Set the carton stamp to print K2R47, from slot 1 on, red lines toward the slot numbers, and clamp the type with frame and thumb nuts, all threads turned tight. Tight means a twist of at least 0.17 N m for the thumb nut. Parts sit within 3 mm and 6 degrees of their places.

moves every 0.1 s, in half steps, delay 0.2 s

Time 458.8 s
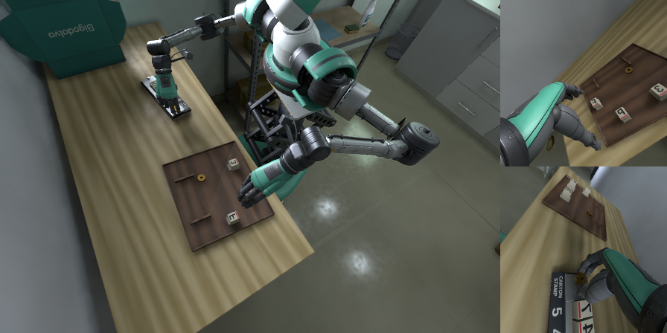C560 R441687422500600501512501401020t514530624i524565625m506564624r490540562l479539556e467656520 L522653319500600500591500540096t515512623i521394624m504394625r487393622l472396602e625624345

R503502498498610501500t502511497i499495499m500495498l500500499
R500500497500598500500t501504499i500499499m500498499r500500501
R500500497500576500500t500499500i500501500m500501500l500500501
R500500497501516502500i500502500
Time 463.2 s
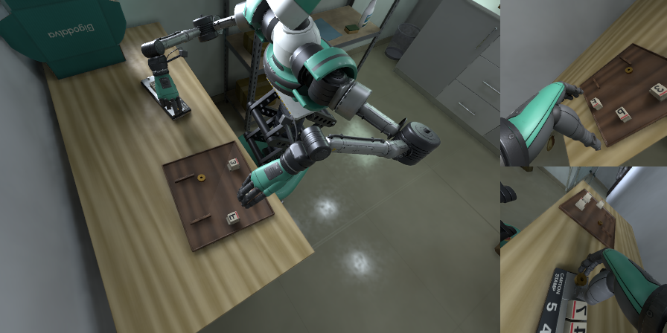C560 R441687422500600500553500415029t515524624i524569626m506569625r490541564l478539557e464656512 L522653319500600500591500540096t515512623i521394624m504394625r487393622l472396602e625624345

R500498500500460500500t500504500m500496500
R500500500501524502500i500498499m500500499
R500502503501576502500t500509498i499495499m500497499r500500497l501500498
R501500502502604499500t501515496i499492498m500495498e520522594
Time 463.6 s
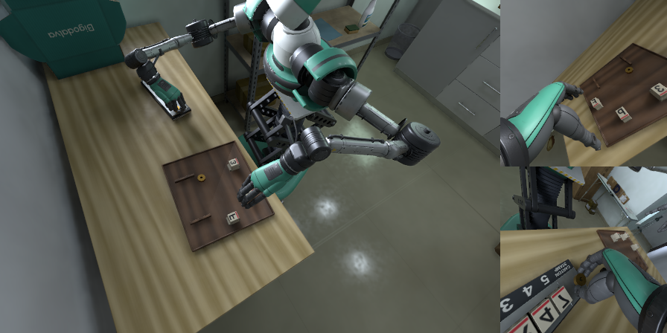C560 R441687422501600500592499461024t515526624i524565626m506565625r490541566l478539559e461652497 L522654319500600500591500540096t515512623i521394624m504394625r487393622l472396602e625624345

R501500502502614499500t502516495i499492497m500494498r500500497l501500497
R501500502500618500500t503516495i499490497m500493498r500500497
R502500499500616500500l501500498
R502500499500614500500r500500497l501501498
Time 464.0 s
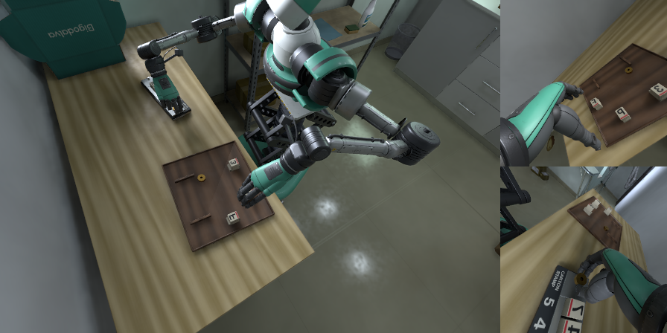C560 R441687422500600501546501411020t514529624i524564625m506564624r490541563l479539557e465656514 L522653319500600500591500540096t515512623i521394624m504394625r487393622l472396602e625624345

R502502499500612500500t504516496r500500497l500500498
R503502498500612500500
R503502498500606500500t502509498i499495499m500497499r500500499l500500499
R502502499501592502500t500501500i500499500m500499500r500500501l501500501
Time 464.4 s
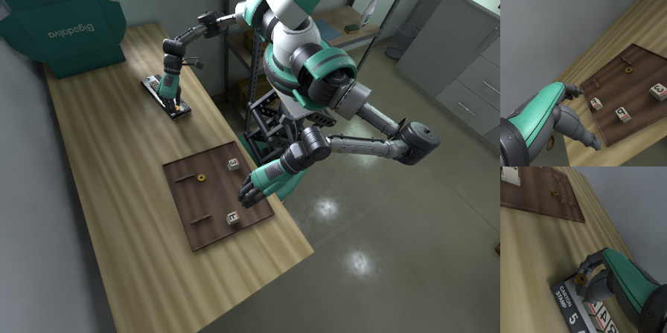C560 R441687422501600501462501407019t514529624i524563625m507563624r490540560l479540554e469657524 L522653319500600500591500540096t515512623i521394624m504394625r487393622l472396602e625624345

R502502499501554502500t500499500i500501500m500501500
R502502499501490502500t501499500i500502500m500502500
R502502499503434500500t501499500i500503500m500502500
R501500502502404499500t501498500i500503500m500502500
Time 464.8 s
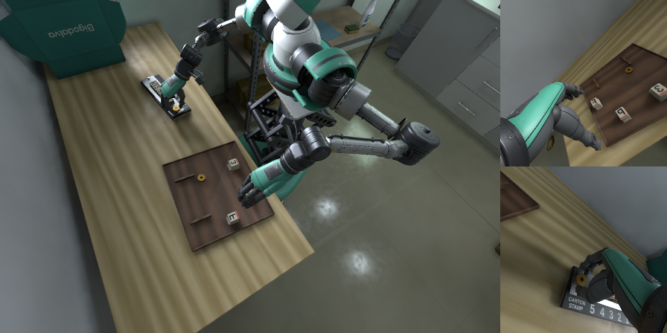C560 R441687422500600499415500448022t512527624i525564625m507564625r490540560l479539555e469662518 L522654319500600500591500540096t515512623i521394624m504394625r487393622l472396602e625624345

R501498502500392500500m500502500
R498496501498388501500
R496496501497388500500t500501500
R497498500497384500500t501500500i500502500r500500502l500500501
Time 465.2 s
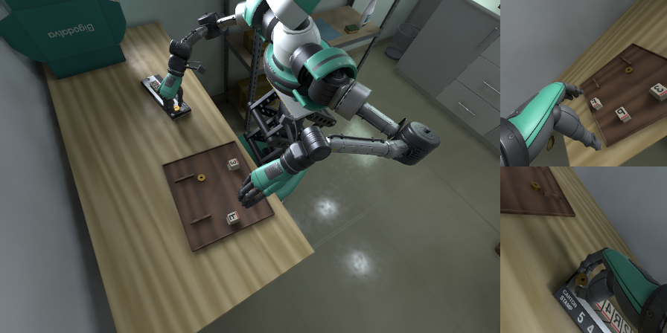C560 R442687422501600501462502407027t514525624i524567625m506567625r490540561l479539555e469657524 L522653319500600500591500540096t515512623i521394624m504394625r487393622l472396602e625624345

R499498498497382500500m500501500l500500503
R500498500498382501500r500500502
R500500500500386500500t501504500i499495500m500497500r500500504l500500504
R500500500500402500500i499495500
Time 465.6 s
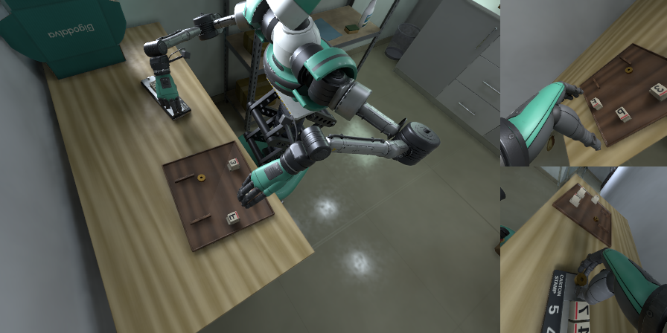C560 R441687422500600500546500411028t514525624i524569625m506568625r490540562l479539556e464655514 L522653319500600500591500540096t515512623i521394624m504394625r487393622l472396602e625624345

R502498499500434500500m500496500
R500498500501498502500t500503499i500500499m500501500
R501500502503558500500t500510497i499497498m500499499r500500498l500500498
R501500502503594500500t500516495i499494498m500496498r500500497e517518586
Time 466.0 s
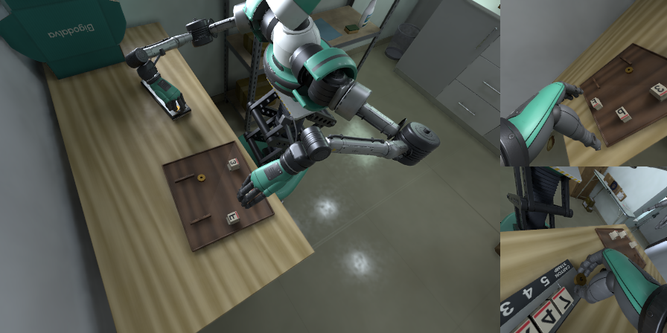C560 R441687422501600499592499461023t516527625i524565626m506565625r490540566l479539560e460651497 L522654319500600500591500540096t515512623i521394624m504394625r487393622l472396602e625624345

R501500502502612499500t502516496i499493499m499495498l501500497
R503500500500618500500i499492498m499495498r500500497
R503500500500616500500t503515496i499491498r500500497l501501497
R503500498500614500500m500495499r500500497e526516553
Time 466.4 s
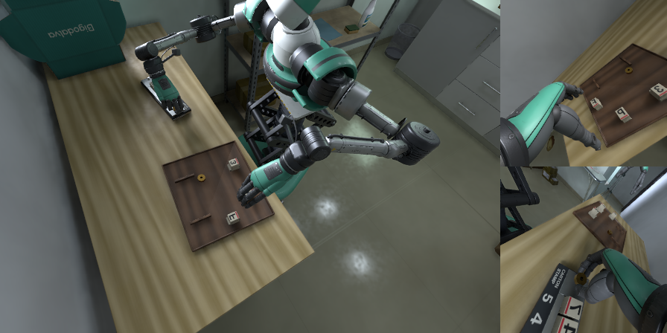C560 R441687422500600501553501415020t514529624i524565625m506564624r490540563l479539558e464654512 L522653319500600500591500540096t515512623i521394624m504394625r487393622l472396602e625624345

R503500498500614500500r500500497l500500498e526528523
R503502498500614500500r500500497l500500498
R503502498500612500500t503511497i499495499m500497499r500500498
R500502497501600502500t501503499i500498499m500499499r500500501l500500501
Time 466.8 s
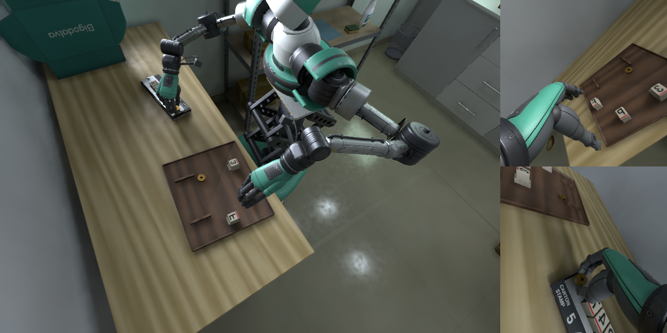C560 R441687422501600501470501405020t513529624i524564625m506564624r491540560l479540555e470658524 L522653319500600500591500540096t515512623i521394624m504394625r487393622l472396602e625624345

R500502497501580502500t500499500i500501500m500501500
R500500497501544502500t500499500
R502500499503514500500t501499500i500502500m500502500
Rt502499500i500503500m500502500
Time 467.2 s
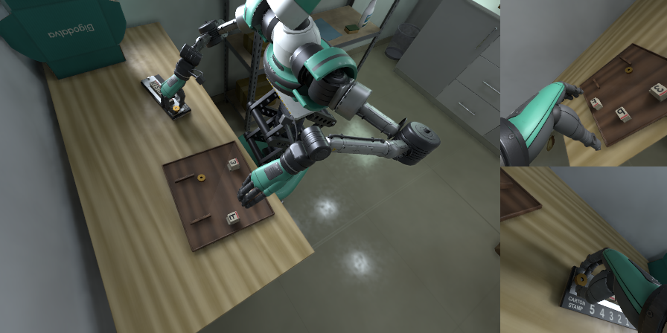C560 R441687422500600499414500449022t512527624i524565625m506564624r491540560l479540554e471664517 L522653319500600500591500540096t515512623i521394624m504394625r487393622l472396602e625624345

Rt502499500m500502500
R500500500500494500500t501499500
R500500500500466500500m500499500
R501500502500434500500m500499500
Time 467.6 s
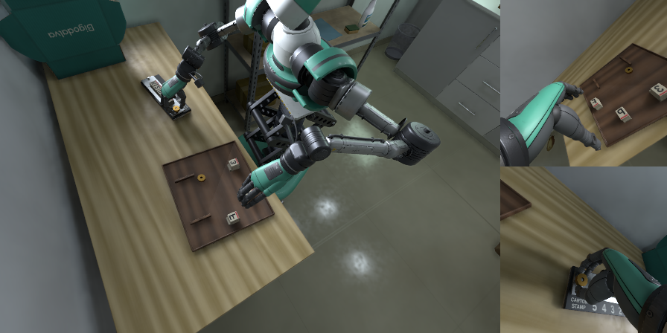C560 R442687422500600500411500454026t513526624i524567625m506567624r491540560l479540555e470665515 L522653319500600500591500540096t515512623i521394624m504394625r487393622l472396602e625624345

R500500503500406500500i500501500m500501500r500500502l500500502
R500498503498390501500
R498496501497386500500r500500502
R497496500497386500500t501499500m500501501r500500502l500500502
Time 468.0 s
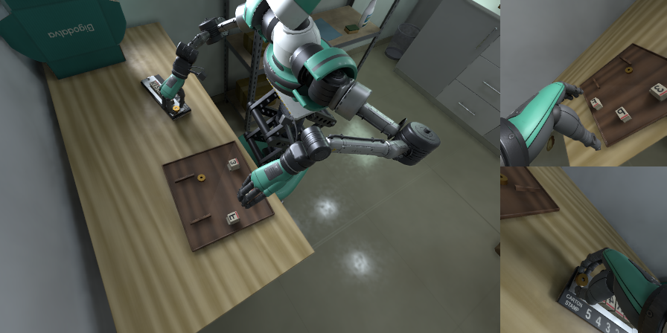C560 R442687422501600501439501420027t514525624i524568625m506567624r491540561l479540555e470661522 L522653319500600500591500540096t515512623i521394624m504394625r487393622l472396602e625624345

R497496500497384500500
R497498500497382500500r500500502
R499498498497382500500r500500502l500500501
R502498499498384501500t501502500i500498500m501498500r499500502l501499501
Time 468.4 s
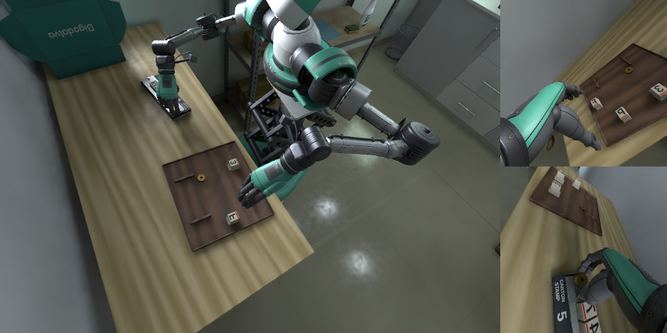C560 R441687422500600501521501402029t514525624i524569625m506569625r491540563l478540558e467657519 L522653319500600500591500540096t515512623i521394624m504394625r487393622l472396602e625624345

R502498499498398501500t500504500i500496500m501495500
R500498500500424500500i500496500
R500498500503486500500t500501500i499500500m499500500
R500500500503548500500t500505499i499499500m499499499r500501499l500500499
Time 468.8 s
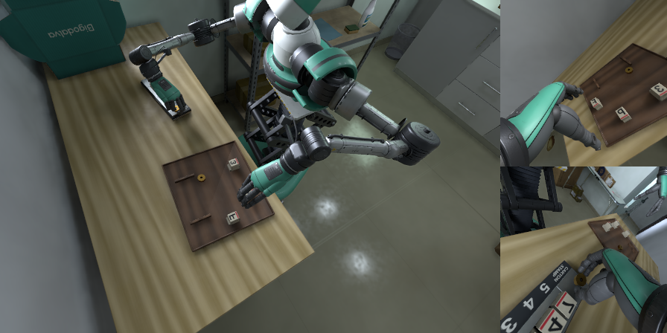C560 R441687422500600499586499450026t515526624i524567625m507567625r490540566l479539559e461653500 L522653319500600500591500540096t515512623i521394624m504394625r487393622l472396602e625624345

R500500503502590499500t501512497i499496499m500496498r500500497l500500498e516522582
R502500503500610500500t502516495i499494498m500494497l501500497
R504500502500618500500t503514496r500500497
R503500500500618500500t503515496i499492498m500494498r500500497l501501497
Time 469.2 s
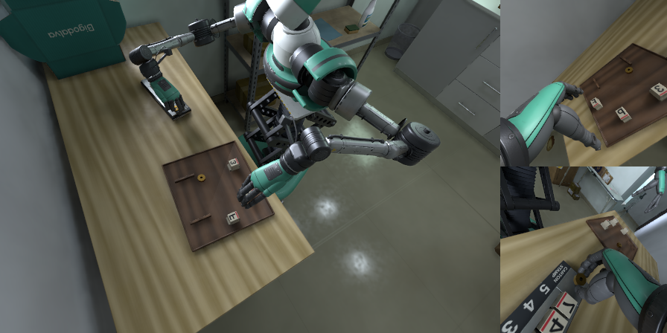C560 R441687422500600501573500432022t514528624i523565625m506564624r490540565l479539558e462654505 L522654319500600500591500540096t515512623i521394624m504394625r487393622l472396602e625624345

R504500499500616500500
R504500499500614500500r500500497l500500498
R506500498499612498500t504515496r500501497l500500498
R505502496500612500500t504513497i500494498r500500498
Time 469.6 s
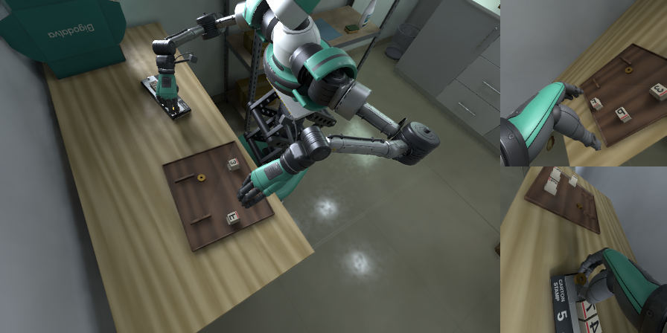C560 R441687422500600501495501400020t513529623i523564625m506563624r490540561l479540555e468657522 L522653319500600500591500540096t515512623i521394624m504394625r487393622l472396602e625624345

R505502496500602500500t502505499i500498499m500498499r500500501l500501500
R505500496498584501500t501500500i500501500m500501500l500500501
R503500498498528501500t501499500i499502500m500501500
R503500498501464502500t501498500i500502500m500502500
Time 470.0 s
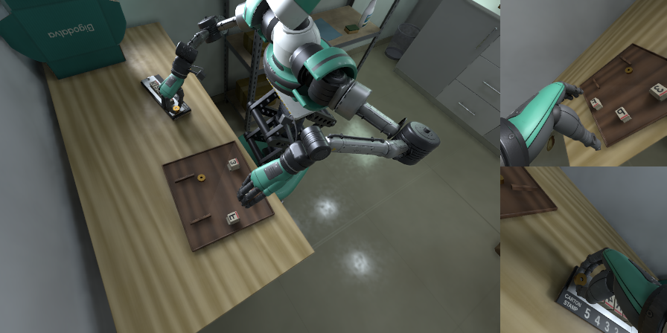C560 R441687422501600500425501434020t512529624i524564625m506563624r490540559l479540553e470661520 L522653319500600500591500540096t515512623i521394624m504394625r487393622l472396602e625624345

R502500499501420502500i500502500
R500498500500398500500
R500498500497390500500
R498496501497390500500
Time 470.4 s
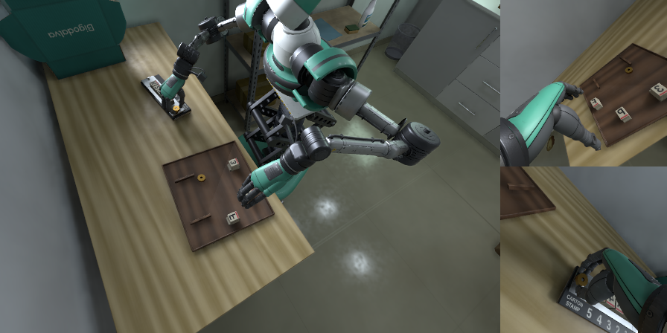C560 R442687422500600501435501424025t512526624i523567625m506566624r490540560l478540554e470660522 L522653319500600500591500540096t515512623i521394624m504394625r487393622l472396602e625624345

R496496501498388501500
R497498500498384501500
R500498500497382500500
R500498500499382498500t502500500i500502500m500502501r500500503l501500502
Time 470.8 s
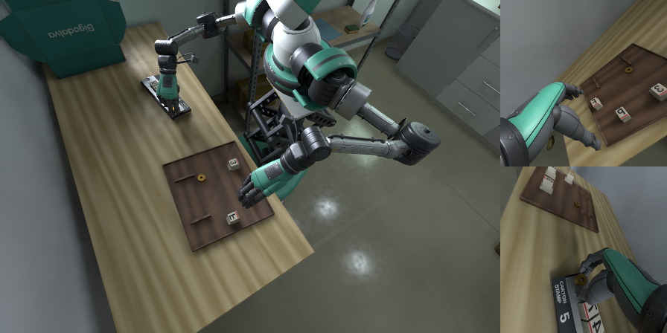C560 R442687422500600501512501401026t513526624i523567625m506566624r490540560l478540554e467656520 L523653319500600500591500540096t515512623i521394624m504394625r487393622l472396602e625624345

R502500499500392500500t502504501i500497501m500498501r500500506l501499506
R502500499501408502500
R500500500501458502500t501499500l500500503
R501498502503524500500t500503499i500500499m500500499
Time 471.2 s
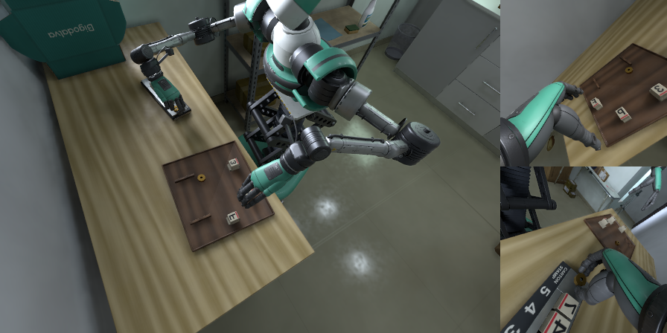C560 R441687422500600499583499444027t514526624i523568625m506567625r490540563l479539557e461653502 L522653319500600500591500540096t515512623i521394624m504394625r487393622l472396602e625624345

R501500502503576500500t500510497i500498498m500498498r500501498l500500498e512516570
R500500503502604499500t501517496i499495498m500495498r500500497l501500497
R502500503500614500500t502517495m500494498r500500497
R504500502500618500500t503516496i499493499r500500497l501501497
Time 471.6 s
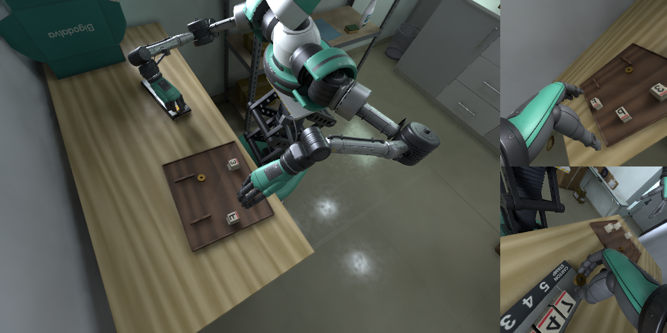C560 R441687422500600501578501438023t514527624i523565625m506564624r490540566l479539559e462653504 L522654319500600500591500540096t515512623i521394624m504394625r487393622l472396602e625624345

R504500499499618498500i499492498m499493498r500500497
R506500498499614498500r500500497l500500498e526518543
R506502498500614500500r500500497l500500498e523530513
R505502496500616500500l500500498
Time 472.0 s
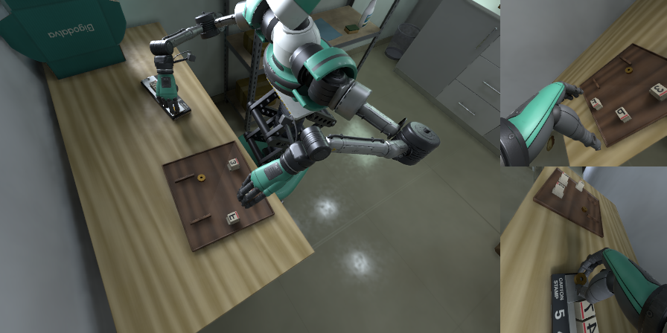C560 R441687422500600501503501400020t513529624i523564625m506564624r490540561l479540555e467656522 L522653319500600500591500540096t515512623i521394624m504394625r487393622l472396602e625624345

R503502498500610500500t502508498i500497499m500497499r500500499l500500499
R503502498500594500500t501500500i500501500m501500500r500500502l500500501
R502502496501564502500t500499500m500501500r500500502
R502500496501530502500t501499500i500502500m500502500
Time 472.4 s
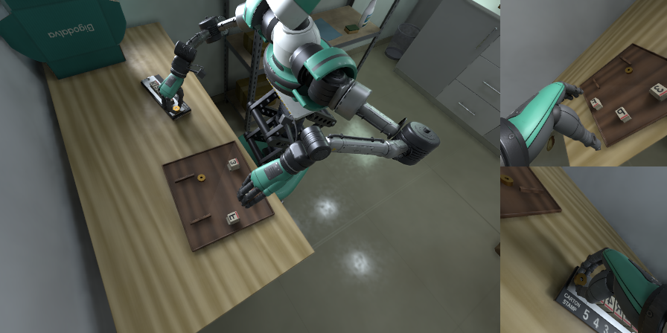C560 R441687422501600500428501431020t513529624i523564625m506563624r491540559l479540553e471662521 L522653319500600500591500540096t515512623i521394624m504394625r487393622l472396602e625624345

R503500498t501498500i500502500m500502500
Rm500502500
Rt501499500
R498500501500484500500m500501500
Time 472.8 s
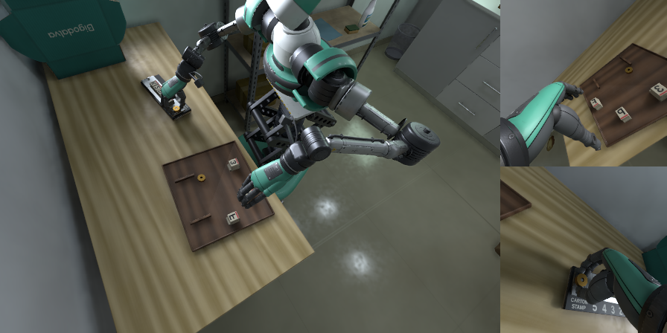C560 R442687422500600500411500454025t512526624i523566625m506566624r491540561l479540554e471665515 L522653319500600500591500540096t515512623i521394624m504394625r487393622l472396602e625624345

R500498503500454500500l501500501
R500498503500422500500t501499500i500501500m500501500r500500502l500500502
R500498503500398500500r500500503l500500503
R498496501498388501500t502499500i501502500m500501500r500500503l500500502
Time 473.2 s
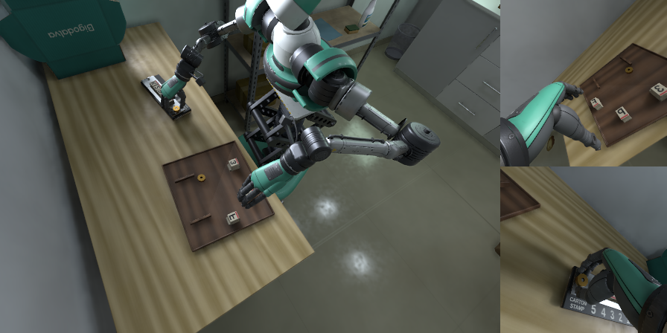C560 R442687422500600500419500441027t513525624i523567625m506567624r491540561l479540555e471664518 L522654319500600500591500540096t515512623i521394624m504394625r487393622l472396602e625624345

R498496501497386500500l500500502
R497496500497386500500m500501501r500500502
R497496500497384500500l500500501
R497498500497382500500l500500501
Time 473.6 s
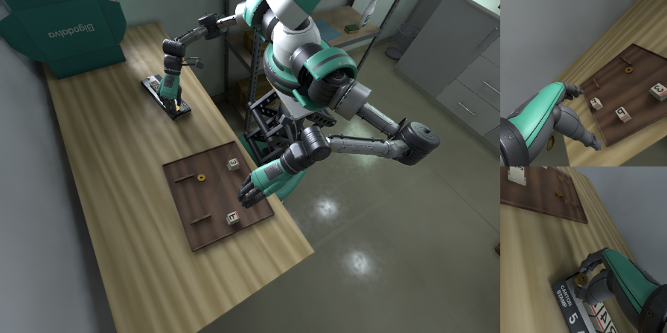C560 R442687422500600502486502401029t514524624i524569625m506568624r491540564l479540558e469658523 L522653319500600500591500540096t515512623i521394624m504394625r487393622l472396602e625624345

R499498498497382500500l500499501
R502500499500390500500t500504501i500497501m500495500
R502498499500406500500
R500498500500446500500t500505500i500496500
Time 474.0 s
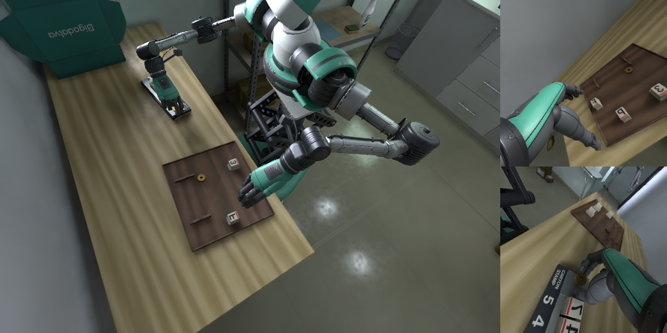C560 R441687422500600500567500426030t515524624i524569625m506569625r491540565l478539559e463655508 L522653319500600500591500540096t515512623i521394624m504394625r487393622l472396602e625624345

R501500502501510502500t500505499m500498499
R500500503501566502500t500503499i500498500m500499500
R500500503502600499500t500503499e519522589
R501500502502614499500t501506498i499498499m500498499
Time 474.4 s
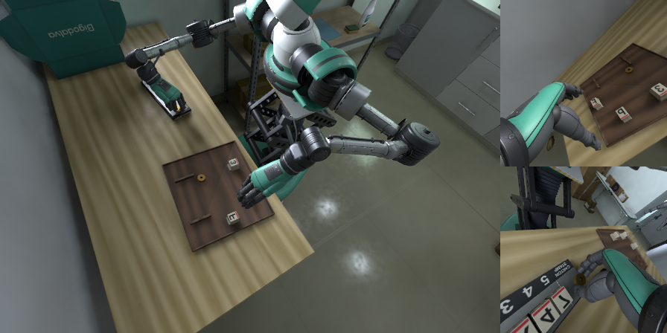C560 R441687422500600500589500455023t515527625i524566625m506564625r491540565l478539559e461653498 L522654319500600500591500540096t515512623i521394624m504394625r487393622l472396602e625624345

R501500502500618500500t502511497i499495498m500495498r499501498l501501498
R503500500500618500500t502515496i499493498m500493497r500500497
R502500499500616500500t503517496i499492498m500492497r500500497l501501497
R502500499500614500500t503517495i499492498r500500497
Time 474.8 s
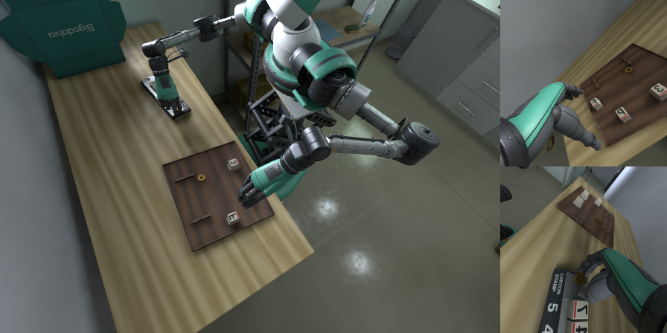C560 R441687422500600501529501404021t514529624i524565625m506564625r490540565l479539559e466657517 L522653319500600500591500540096t515512623i521394624m504394625r487393622l472396602e625624345

R503502498500612500500r500500497l500500498
R502502499500608500500t502511497i499495498m500495498r500500499
R500500497498596501500t500502500i500499500m500499500r500500501l500500501
R500500497500576503500t500499500i500501500m500501500r500500502
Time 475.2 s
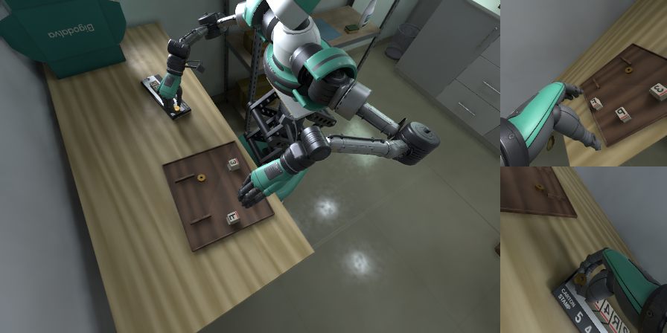C560 R441687422501600501448501415019t514530624i524564625m506564625r490540561l479540556e470659524 L522653319500600500591500540096t515512623i521394624m504394625r487393622l472396602e625624345

R502500499501540502500t500499500i500502500m500502500
Rt501499500i500503500m500502500
R500500500500502500500t501498500i500503500m500502500
Rt501497500m500503500
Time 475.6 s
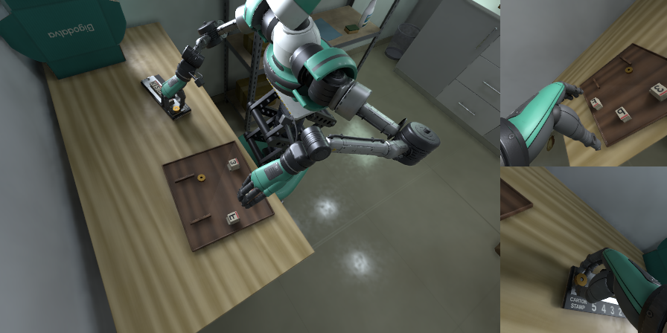C560 R442687422500600500411500454023t513527624i524566625m506565625r490540563l479540557e470663516 L522654319500600500591500540096t515512623i521394624m504394625r487393622l472396602e625624345

Rm500502500
R500500500501492502500r500500501l500500501
R500500500501464502500m500501500r500500502l500500502
R500500500500436500500t501500500
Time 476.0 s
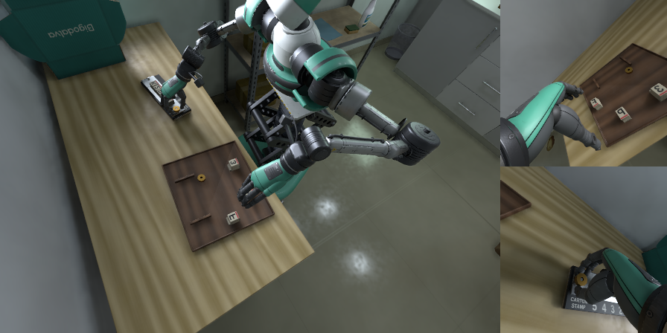C560 R442687422500600499411500454029t514525624i524569625m506568625r490540563l479540557e470664516 L522653319500600500591500540096t515512623i521394624m504394625r487393622l472396602e625624345

R501498502499412498500r500500502
R501498502499396498500l500499501
R498496501498390501500i499501500
R497496500497390500500
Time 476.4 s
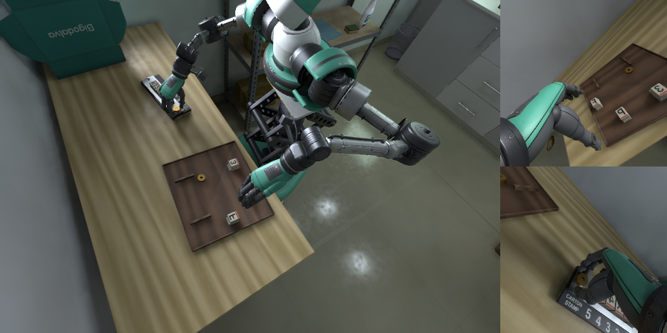C560 R442688422501600501438501421029t515524624i524569625m506569625r491540565l479540559e470660522 L522653319500600500591500540096t515512623i521394624m504394625r487393622l472396602e625624345

R497496500497390500500
R497498500497390500500
R500498500497390500500
R500498500497396500500t500504500i500497500m500497500
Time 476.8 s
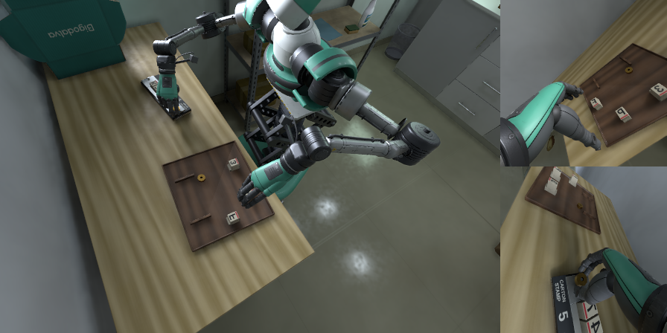C560 R441687422500600501516501401030t515524624i523570625m506569625r491540566l478539559e467656520 L522653319500600500591500540096t515512623i521394624m504394625r487393622l472396602e625624345

R500498500498410501500t500505500i500496500m500496500
R500500500501440502500i500496500m500496500
R500500500501498502500t500501500i500501500m500501500
R500500500502554499500t500506498i500499499m500499499r500500499
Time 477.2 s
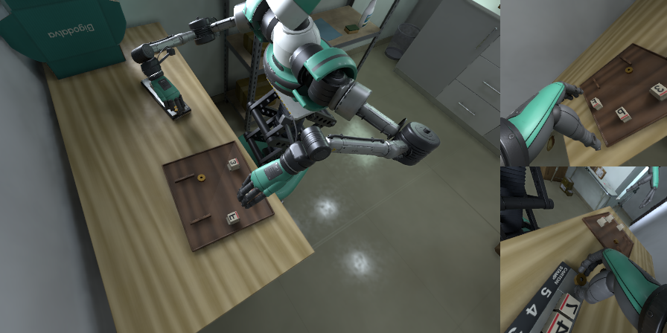C560 R441687422500600499580499439025t515527624i523567625m506567625r491540566l478539559e462654504 L522653319500600500591500540096t515512623i521394624m504394625r487393622l472396602e625624345

R501500502502588499500t500513496i499496499m500496498r500500497l501500497e518514578
R501500502500604500500t502517495i499493499m500493498
R503500500500610500500i499494499r500500497
R504500499500610500500i499492498m500494498r500500497l501501497
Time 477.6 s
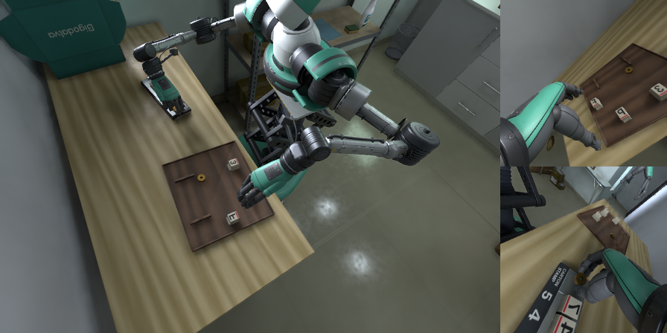C560 R441687422500600501560500420021t514529624i523566625m506565624r491540564l479539559e463655510 L522654319500600500591500540096t515512623i521394624m504394625r487393622l472396602e625624345

R503500498500610500500t503515496m500493498
R503500498500610500500r499500497
R503502498500610500500r499500497l500500498
R503502498498606501500t502511498i500495499m500496499r500500499
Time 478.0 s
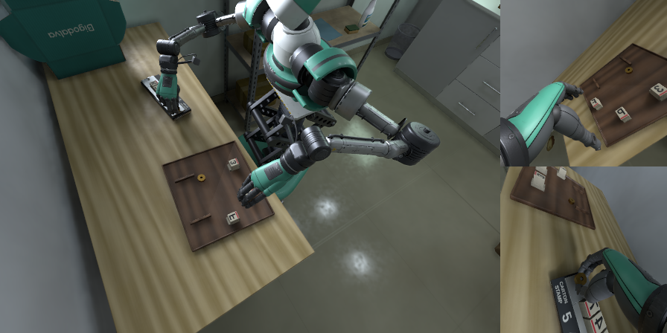C560 R441687422500600501483501401020t514530624i523565625m506564624r491540561l479540555e468656524 L522653319500600500591500540096t515512623i521394624m504394625r487393622l472396602e625624345

R502500496498592501500t501503500i500499500m500499500r500500501l500500501
R502500496500570500500t500499500i500501500m500501500
R500502497501538502500i500502500m500502500
Rt501499500i500503500m500502500r500500501
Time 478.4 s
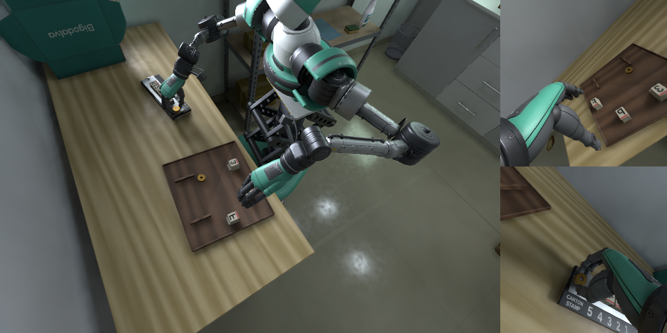C560 R441687422501600500420500440021t513529624i523565625m506564625r490540559l479540553e469661520 L522653319500600500591500540096t515512623i521394624m504394625r487393622l472396602e625624345

R502500499t502499500m500502500
Ri500501500
Rt502498499i500501500m500502500
hold
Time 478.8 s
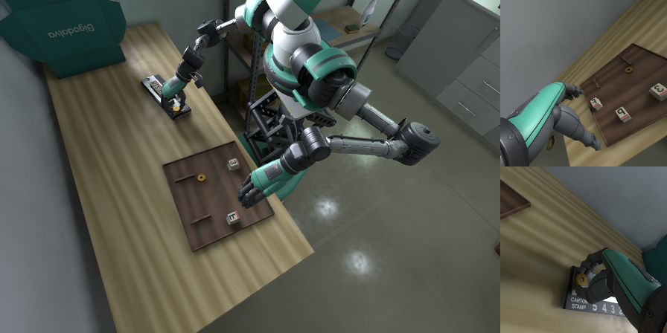C560 R442687422500600500411500455026t512526624i523568625m506567625r490540561l479540555e469662516 L522653319500600500591500540096t515512623i521394624m504394625r487393622l472396602e625624345

Rt500499500
Rt500498500i500501500m500502500r500500502l500500502
R500494500i500501500r500501503l500499502
R500476500t501499500i500501500r500501503l500499503
R502454496t501499500i500502500m500501500r500500502
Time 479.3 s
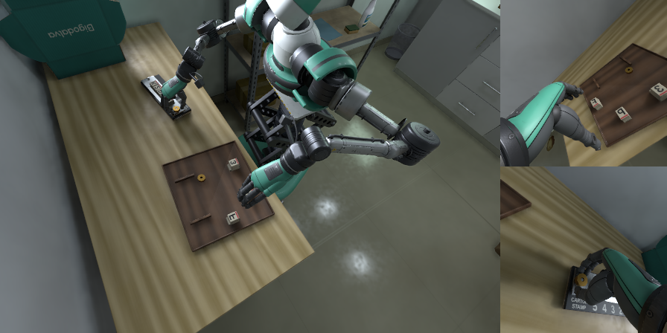C560 R442687422500600500411500455030t514524624i523569625m506569625r490540561l479540555e469662516 L522653319500600500591500540096t515512623i521394624m504394625r487393622l472396602e625624345

R510432480500498500500r500500502l500500502
R522426457502490499500m500501500r500500502
R535444424502472499500
R546468400500456500500e484482421
